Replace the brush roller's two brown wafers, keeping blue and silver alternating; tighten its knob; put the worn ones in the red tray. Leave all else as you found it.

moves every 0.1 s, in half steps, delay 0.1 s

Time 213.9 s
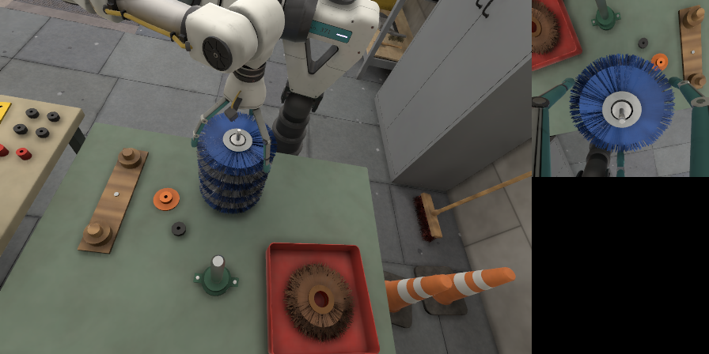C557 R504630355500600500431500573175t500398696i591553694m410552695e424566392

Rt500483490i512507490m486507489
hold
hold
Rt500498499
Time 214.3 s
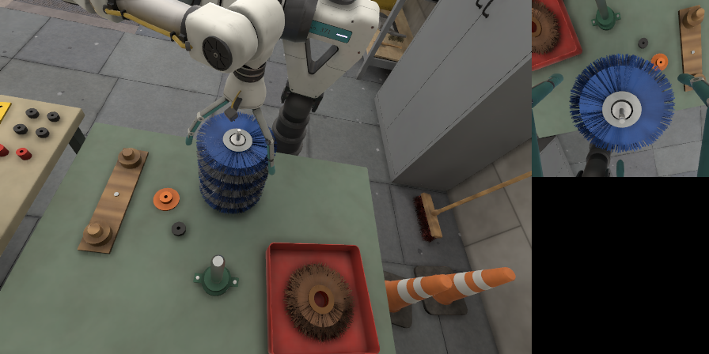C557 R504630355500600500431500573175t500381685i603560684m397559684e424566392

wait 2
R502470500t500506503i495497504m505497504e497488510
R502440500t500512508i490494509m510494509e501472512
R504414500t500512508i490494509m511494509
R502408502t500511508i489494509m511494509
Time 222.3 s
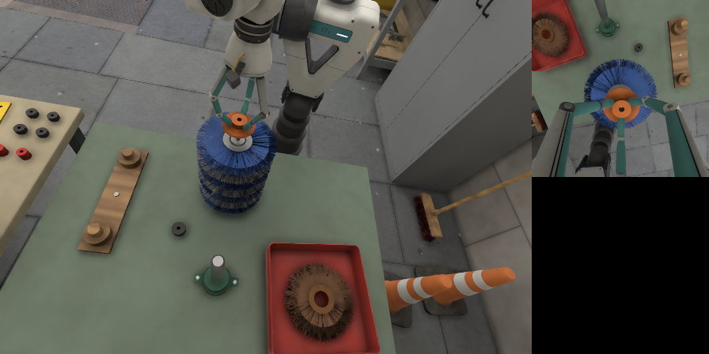C557 R503612355500600500431500573029t500481699i519511699m482512699e426557393

hold
hold
R502498502
hold
hold
R504498502
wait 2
R504502500
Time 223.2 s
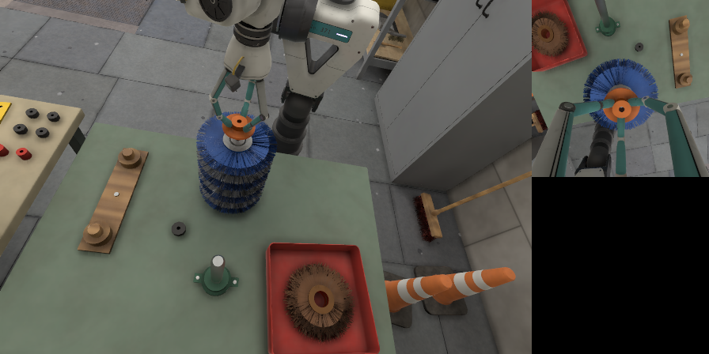C557 R503613355500600500431500573029t500481699i519511699m482512699e425558393

R506506500
R506510500
R506510500i483493494
R504510500
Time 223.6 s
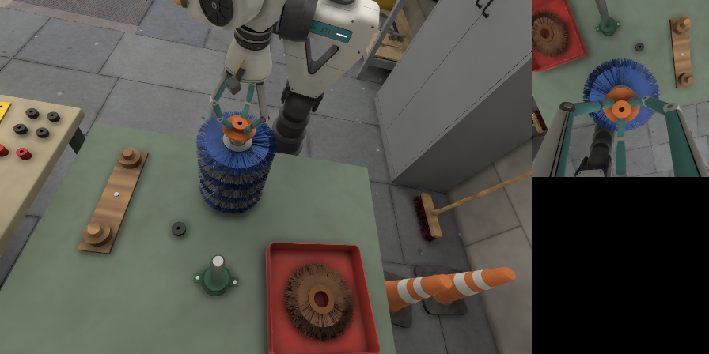C557 R503615355500600500431500573029t500481699i519511699m482512699e425559393

R502510502
R502510502
R502512502
R504512502
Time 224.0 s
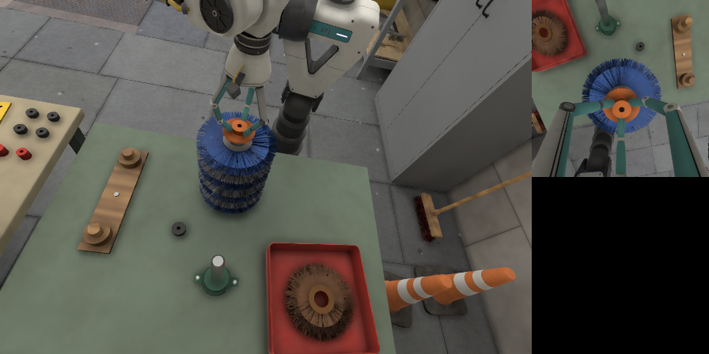C557 R503617355500600500431500573029t500481699i519512699m482512699e425560393

R504512502t501509497i483492494
R504510502
R502510502
R502510502
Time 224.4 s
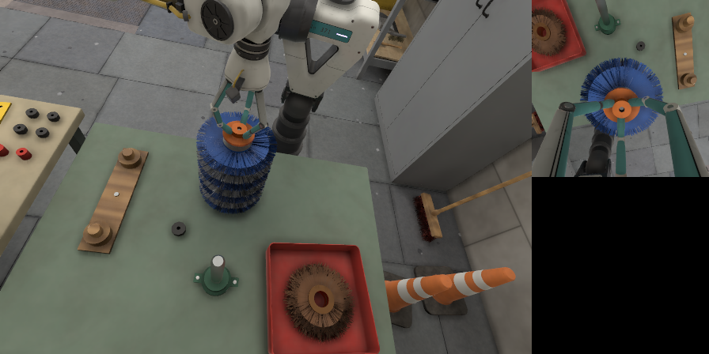C557 R504619355500600500431500573029t500481698i519512699m482512699e425561392

R502512502
R504512502
R504512502
R502512502
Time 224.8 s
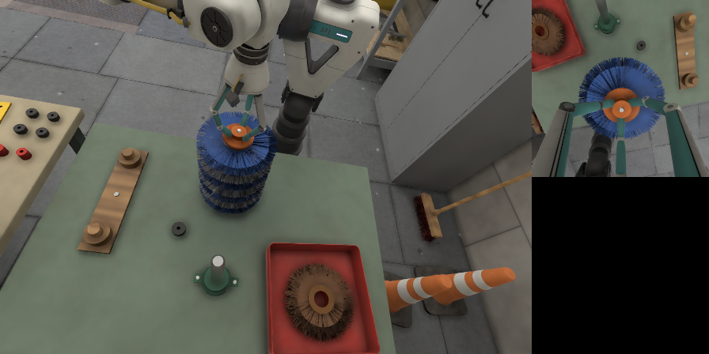C557 R504622355500600500431500573029t500481698i519512699m482512699e425562392

R502512502
R502508502
R504504502t501509498i482492494m517493494
hold
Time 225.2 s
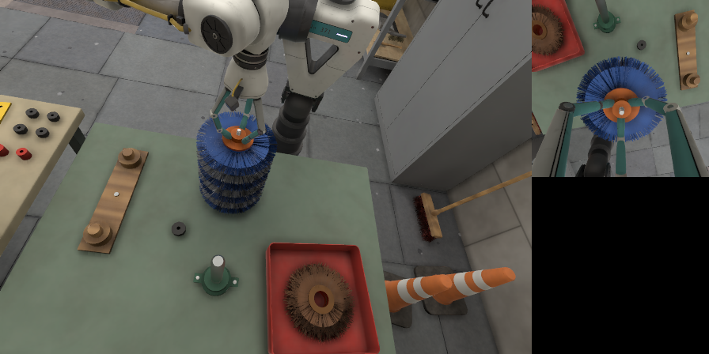C557 R503624355500600500431500573029t500481698i519512699m482512699e424563392

hold
R502500502t500505499i490496497m509496497
R502502502t500501500i499500500m501500500
Rt500499500i501500500m499500500
R502498502t500498499i501501500m499501500
R502474500i501501500m498501500
R502448500t500498500i502502500m498502500e501478510
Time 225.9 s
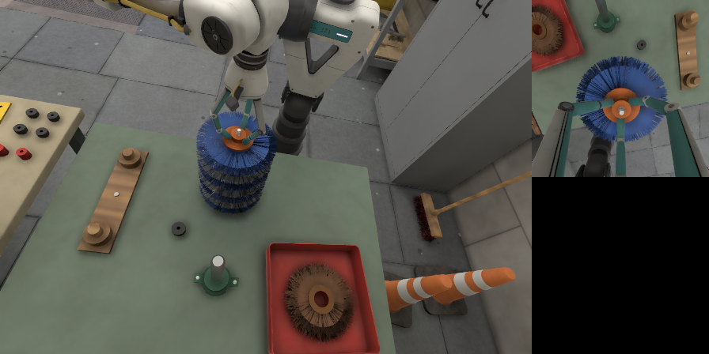C557 R503624355500600500431500573033t500479699i520512699m480513699e424563392

R496430494t500492501i507504500m493504500
R487430485t500487501i509505500m491505500
R471448471m492503500
R456470456i504501500
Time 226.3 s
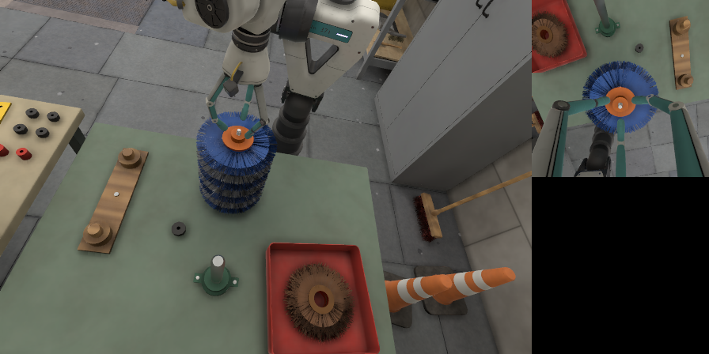C557 R502614354500600500431500573052t500468699i528517699m472517699e425559393

R439494437
R424512420
R410530409e485530513
R407544405e485532511
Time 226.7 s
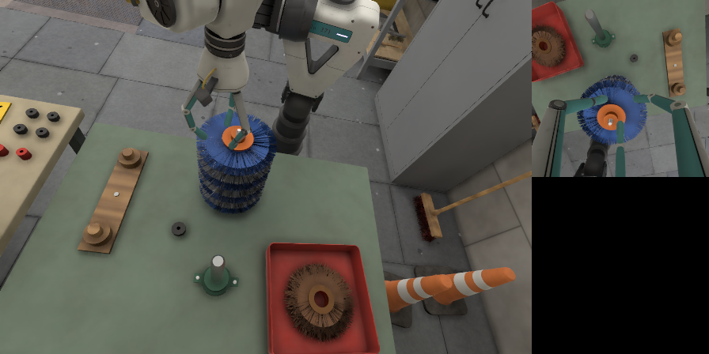C557 R491613343500600500431500573057t500465699i530517699m470517699e424561395

R412554413e490528507
R424560424e490532503
R435576435
R445594445
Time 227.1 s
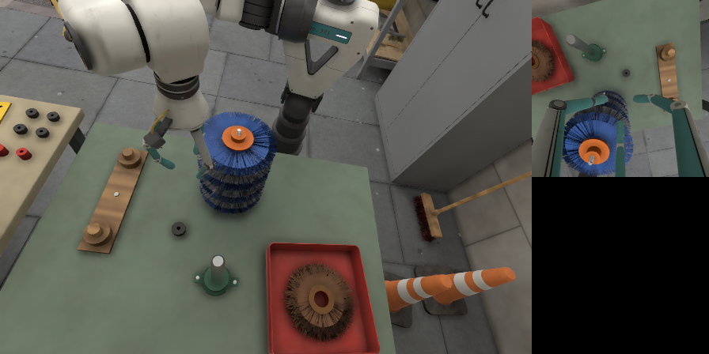C557 R477622328501600501431500573057t500465699i530517699m470517699e422566395

R454612454
R464618462
R477612477
R489604489
